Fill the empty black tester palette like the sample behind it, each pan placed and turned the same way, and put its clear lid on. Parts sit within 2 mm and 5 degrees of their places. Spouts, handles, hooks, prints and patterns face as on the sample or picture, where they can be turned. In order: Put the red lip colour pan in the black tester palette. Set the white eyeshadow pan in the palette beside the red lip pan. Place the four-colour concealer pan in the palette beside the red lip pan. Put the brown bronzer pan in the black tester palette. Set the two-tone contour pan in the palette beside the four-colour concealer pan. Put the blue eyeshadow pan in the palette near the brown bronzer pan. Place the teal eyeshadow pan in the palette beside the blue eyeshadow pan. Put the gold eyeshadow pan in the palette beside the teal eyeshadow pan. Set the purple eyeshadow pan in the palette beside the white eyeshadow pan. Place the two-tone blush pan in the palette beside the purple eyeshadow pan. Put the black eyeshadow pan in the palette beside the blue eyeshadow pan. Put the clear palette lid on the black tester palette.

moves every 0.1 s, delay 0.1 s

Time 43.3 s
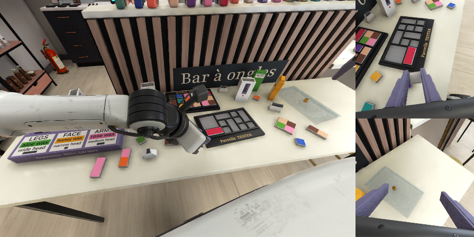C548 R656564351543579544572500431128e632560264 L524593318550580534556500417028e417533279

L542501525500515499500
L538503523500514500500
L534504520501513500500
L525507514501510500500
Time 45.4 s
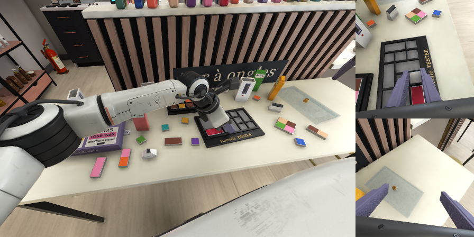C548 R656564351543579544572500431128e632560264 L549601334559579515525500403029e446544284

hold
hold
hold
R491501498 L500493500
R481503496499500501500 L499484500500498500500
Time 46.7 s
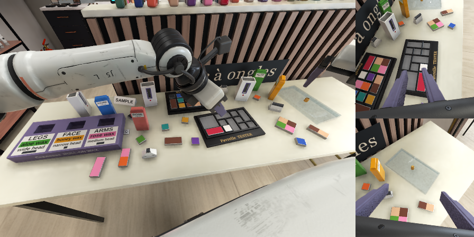C548 R627568344539582542573499432128e633555263 L530576333552579533553501415035e427525281

R490502498 L447494499499485501500
L446497498500485500500
R499500500 L445499498500484500500e465492478
L445500499499484500500e468493477
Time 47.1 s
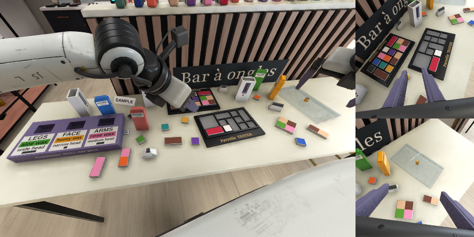C548 R622569343538583542574500433128e634553263 L507572332543578545571500430035e409520273

L446501499499485501500e469496476
L445501498499485501500e471499475
L445500498500485501500e472499473
L445501498500485500500e475499472
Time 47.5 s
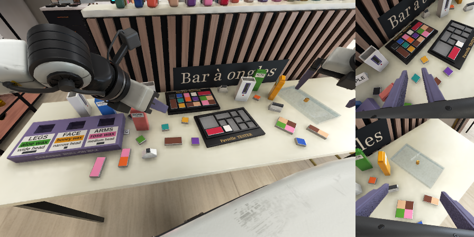C548 R622569343538583542574500433128e634553263 L483572331532579553586500449035e394519262

L445501499500485500500
L445500498499484501500
L445500498499484501500
L445500498500484501500
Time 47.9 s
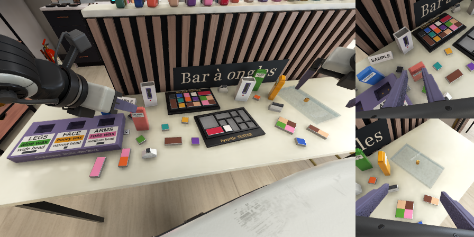C548 R622569343538583542574500433128e634553263 L458572330518579559596500470035e383519249

L445501498500485500500e484503471
L445500498500485500500e487501472
L444500498500484501500e489503475
L444500498500484501500e491503477
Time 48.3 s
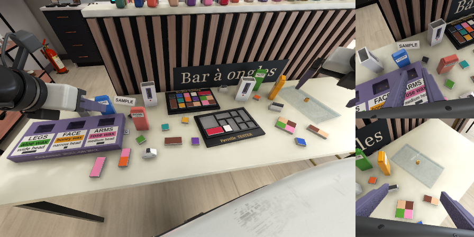C548 R622569343538583542574500433128e634553264 L434572328504579562600500493035e376521236

L445500497500484500500
L445500497500484500500
L444501497500484501500
L445502497499485501500
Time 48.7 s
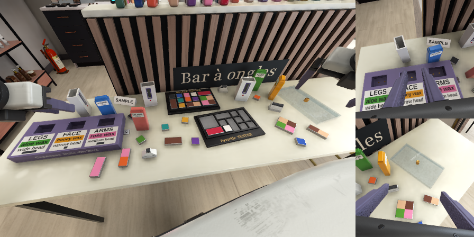C548 R622569343538583542574500433128e634553264 L409572327489579561598500518035e372523226

L445503497500485500500e497502486
L446506497500484500500
L451508497500485500500
L457511498500487501500
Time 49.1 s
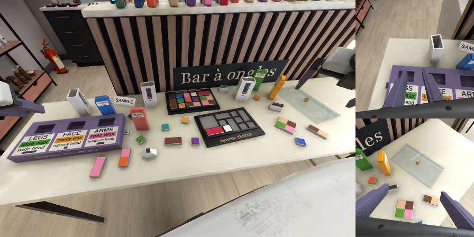C548 R622569343538583542574500433128e634553263 L385574325476579556592500540035e371525219

L470513498500490501500
L482514499500493500500
L492509500
hold
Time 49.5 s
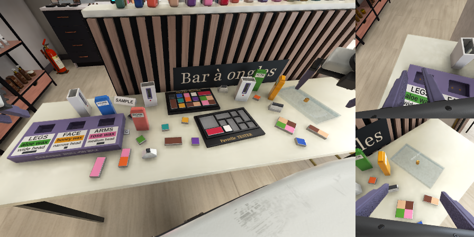C548 R622569343538583542574500433128e634553263 L371580324467579552584500554035e370527218

hold
hold
hold
R494504499500500500460
R486508497499499500460
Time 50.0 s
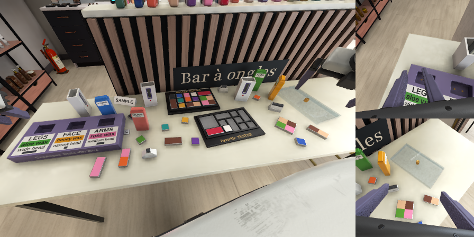C548 R621569343538583542574500433128e634553263 L370580324467579551584500554035e370528218

R481515496499499501460
R480522496499499502460
R486530497498499502476
R493536498
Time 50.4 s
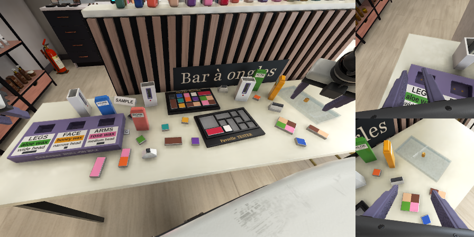C548 R613577341536584541575500434076e634554263 L370580324467579551584500554035e370528218

R498537499499499501500
R499532500499499501500e500504489
R499525500499499501500e501501491
R500517500499499501500
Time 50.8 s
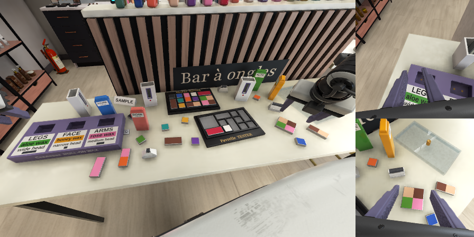C548 R612592341535585539576499435077e634556258 L370580324467579551584500554035e370528218

R500509500
hold
hold
hold
R501507500
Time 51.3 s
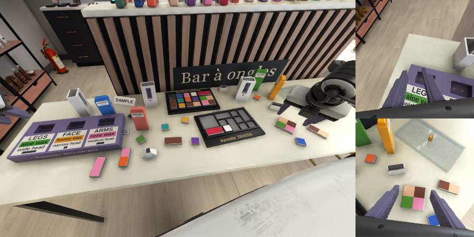C548 R612595341534586539576500435077e634556257 L370580324467579551584500554035e370528218

R501515500
R500516500
R500513500
R500509500
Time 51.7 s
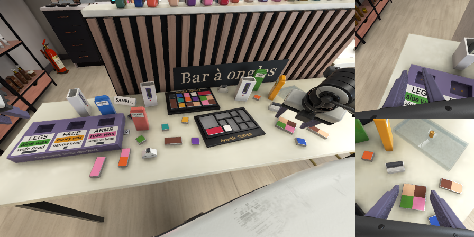C548 R612600341534586539576500435077e634557256 L370580324467579551584500554035e370528218

R500506500
hold
R500501500
R500500500500500501483
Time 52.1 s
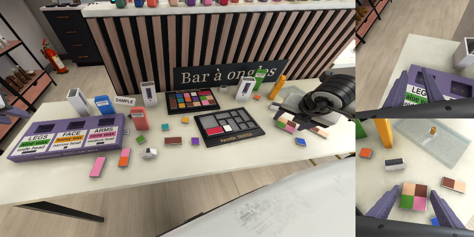C548 R613603341534586539576500435077e634557255 L370580324467579551584500554035e370528218

hold
hold
hold
hold
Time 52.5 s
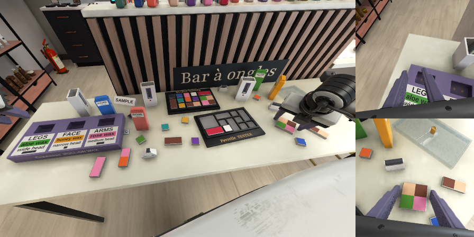C548 R612603341533586539576500435064e634558255 L370580324467579551584500554035e370528218

hold
R500500500500500499496
hold
R500500499500500500500
hold
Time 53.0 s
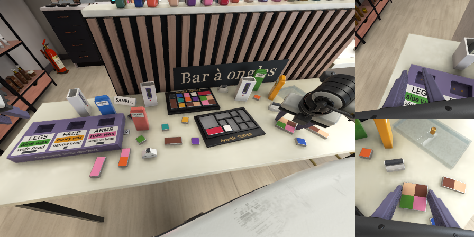C548 R613603341534586539576500435064e634558255 L370580324467579551584500554035e370528218

R500500500
hold
R499495500500499500500
R499489500500497500500
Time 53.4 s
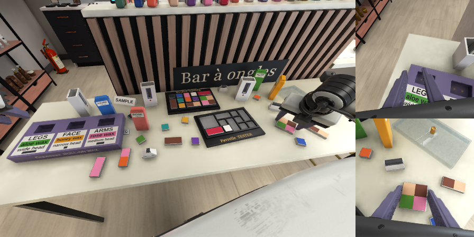C548 R613603341533586539576500435064e634558255 L370580324467579551584500554035e370528218

R497485501500493500500
R493485501500489500500
R488486501500485500500
R484487502500483500500
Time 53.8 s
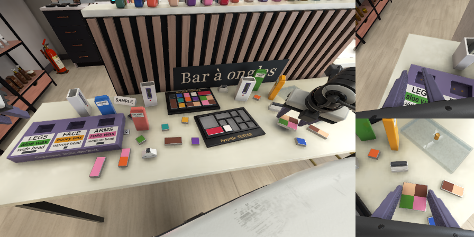C548 R611598341529586542582500443064e633559253 L370580324467579551584500554035e370528218

R481490502500482500500e498507496
R479493502500481500500e496510498
R478495502500482500500
R478496501500482500500
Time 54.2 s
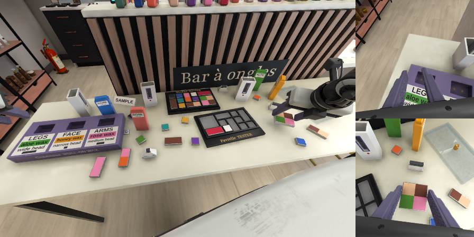C548 R603593342517586549595500468064e632562252 L370580324467579551584500554035e370528218

R478497501500482500500
R477499501500482501500
R477500502500482501500
R478500501500482500500
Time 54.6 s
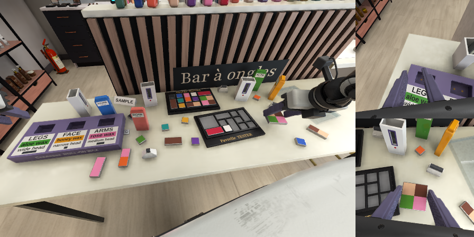C548 R593592343503586551600500495064e632563252 L370580324467579551584500554035e370528218

R478500501500481500500
R477500501500481500500
R477500501500482500500
R477499500500482501500e502494505
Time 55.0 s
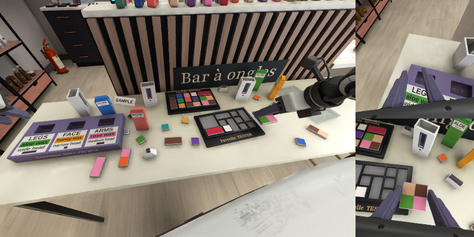C548 R583592343488586550597500524064e632562253 L370580324467579551584500554035e370528218

R478500500500482501500
R478500500500482500500
R478500500500482500500
R478499500500482500500
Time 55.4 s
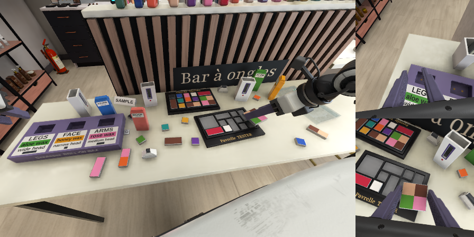C548 R573592343475586545587500549064e633560257 L370580324467579551584500554035e370528218

R478500500500482501500
R478500500500482501500
R478500500501482500500
R478499500501482500500
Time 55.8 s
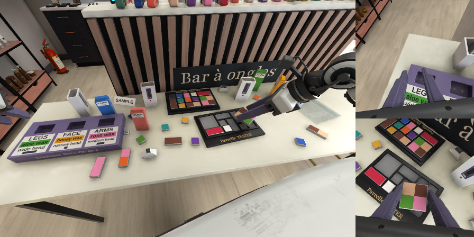C548 R563592343463586536570501571064e633556263 L370580324467579551584500554035e370528218

R478499500500482500500
R478500500500482500500
R478500499500482500500
R479500499500482500500
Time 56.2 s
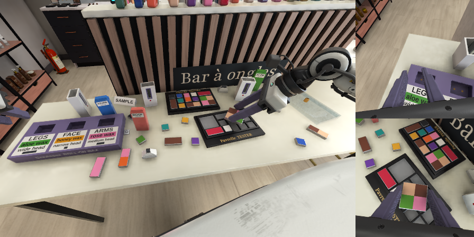C548 R553592343455586524548500588064e633548271 L370580324467579551584500554035e370528218

R479500499500482501500
R479500500500482501500
R479500500500482500500
R479501499500482500500e486472527
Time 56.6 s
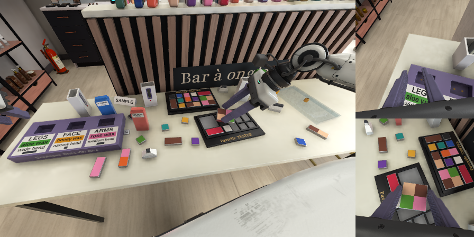C548 R544592343450586511521500598064e630536282 L370580324467579551584500554035e370528218

R479501499500482500500e484477526
R480502499501482501500e482477524
R481502500501484501500e481480523
R484503500500486500500e481483521
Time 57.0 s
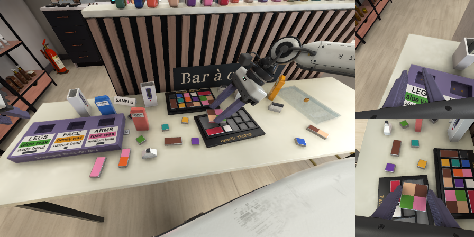C548 R534593342449586496493500600064e623524293 L370580324467579551584500554035e370528218

R489505499500488500500e484488517 L500500500
R494505500500492500500e489491510
R497503500500496500500
hold
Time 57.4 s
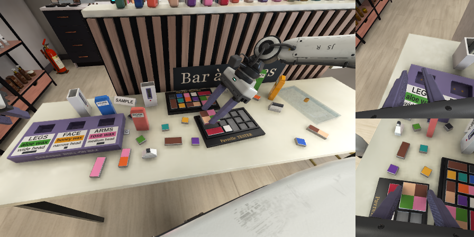C548 R529595342450586487476500597064e616518301 L370580324467579551584500554035e370528218

hold
hold
R503504497
R505508496500501500500
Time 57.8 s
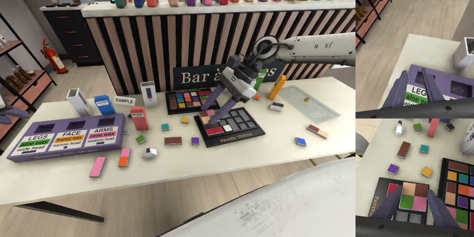C548 R529595342450586487475500597064e615518301 L370580324467579551584500554035e370528218

R504509497
R501507499
R500505500e497495502
R500504500e497492501
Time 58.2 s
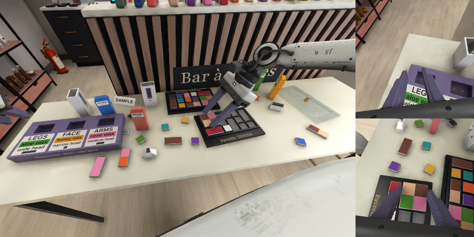C548 R530598341450586487476500597064e617519300 L370580324467579551584500554035e370528218

Re499497500
R500501500500500500510
R500500500500500500507
hold
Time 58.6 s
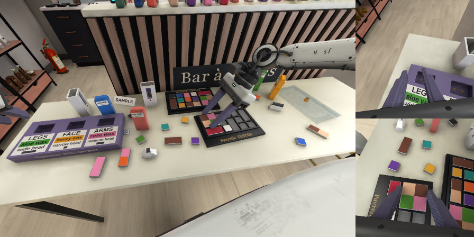C548 R530599341450586487475500597064e616517301 L370580324467579551584500554035e370528218

hold
hold
hold
hold
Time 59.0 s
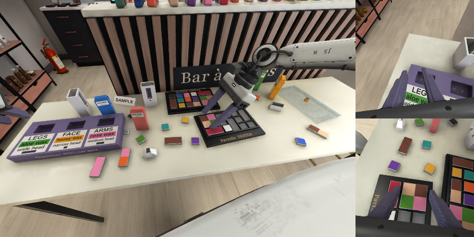C548 R530599341450586487475500597071e616517301 L370580324467579551584500554035e370528218

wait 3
R499494500
R497488498500501500470
R487484492500502501500
R476486485500503501500
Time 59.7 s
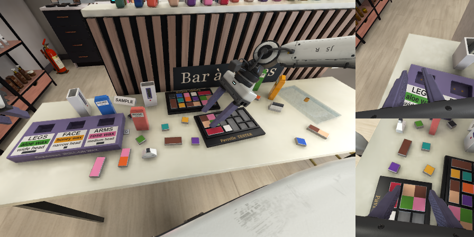C548 R530596341450586488476500597071e616517300 L370580324467579551584500554035e370528218

R466491480500505501500
R459496476500506502500
R457499474500505502500
R458500475499505502500
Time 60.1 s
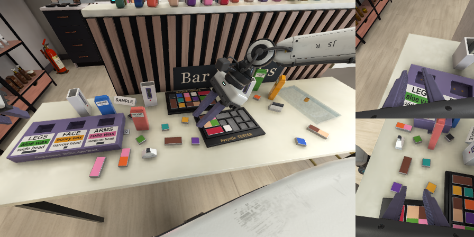C548 R516592332448585491483500599041e612511302 L370580324467579551584500554035e370528218

R461501477499505503500
R465502479500505503500
R475506485500504502500
R484508491500502501500e481492508
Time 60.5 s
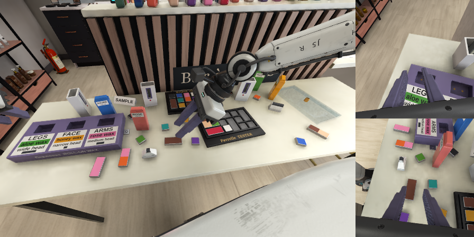C548 R499593322445583495490500600041e599501307 L370580324467579551584500554035e370528218

R492506495500501501500
hold
hold
hold
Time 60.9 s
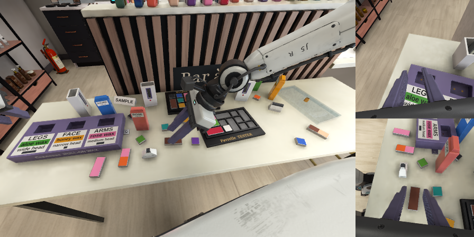C548 R494595319444583496493500600041e594498309 L370580324467579551584500554035e370528218

R501508502
R501515502
R500516501500501500500
R500513500
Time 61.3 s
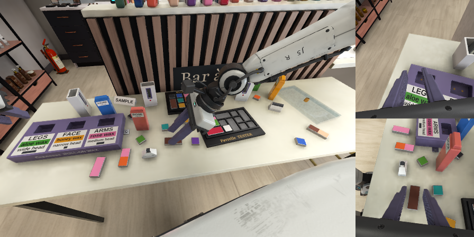C548 R495598320444583496493500600041e593499311 L370580324467579551584500554035e370528218

R500509500500500500500
R501506501
hold
hold
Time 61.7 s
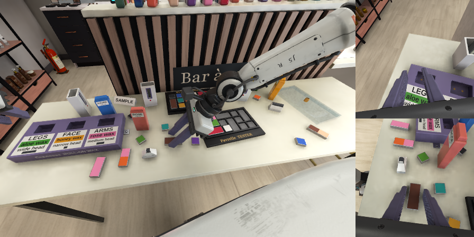C548 R495603320444583496493500600041e590500312 L370580324467579551584500554035e370528218

R499500500500500500483
hold
R500500500
hold
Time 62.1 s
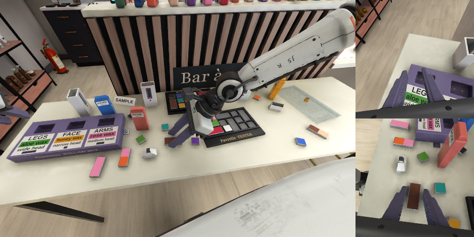C548 R495603320444583496493500600041e590500312 L370580324467579551584500554035e370528218

hold
hold
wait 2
R500494500500501500500
R502487501500502500500
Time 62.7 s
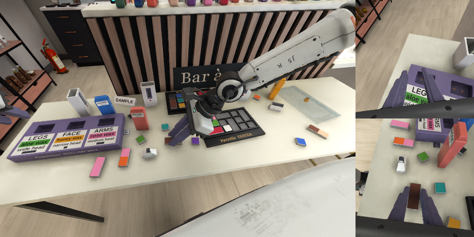C548 R495603320444583496493500600028e590500312 L370580324467579551584500554035e370528218

R508481503500507500500
R514479507500512500500
R522482510500515500500
R530488514500517500500
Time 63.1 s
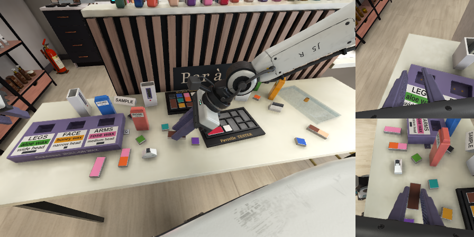C548 R499595322444583504507500600028e594494306 L370580324467579552584500554035e370528218

R534493516500518500500
R535496516500518499500
R536498516500518499500e507485477
R536500516500518499500e508489479
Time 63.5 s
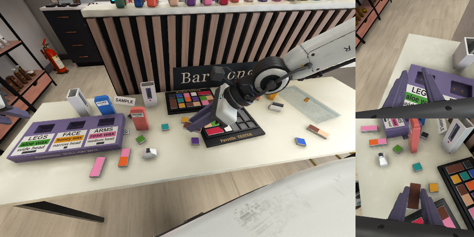C548 R514592329447583519533500594028e599485295 L370580324467579552584500554035e370528218

R537501517500518500500e502487481
R536500516500518499500e500487482
R536499516499518499500e513500483
R537500516500518499500e531516482
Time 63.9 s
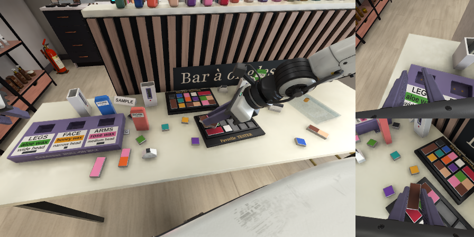C548 R530592336454583532557500582028e603481286 L370580324467579552584500554035e371528218

R537501516500518500500e535523482
R536500517500518500500e525517483
R536500516500518499500e515510485
R537500516500519499500e511506487
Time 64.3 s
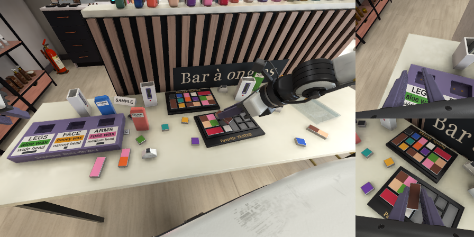C548 R546592343464583543577501563028e615488278 L370580324467579552584500554035e370528218

R537500516500519500500e510506489
R536501515500518500500e508506491
R533503514500516499500
R529504512500514499500
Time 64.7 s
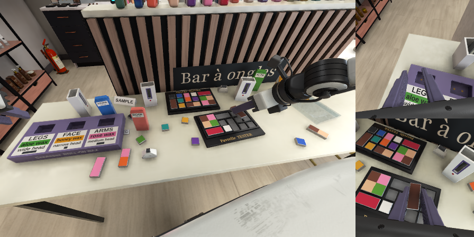C548 R562592350477583552592501539028e619491273 L370580324467579552584500554035e370528218

R522505509500511500500
R515506506500508500500
R506504503500505500500
R502502501500502499500
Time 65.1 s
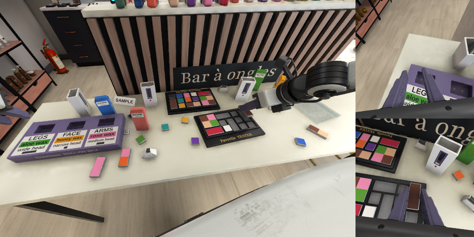C548 R571595353485583554597501525028e622495272 L370580324467579551584500554035e370528218

hold
hold
R500505499
R500510499
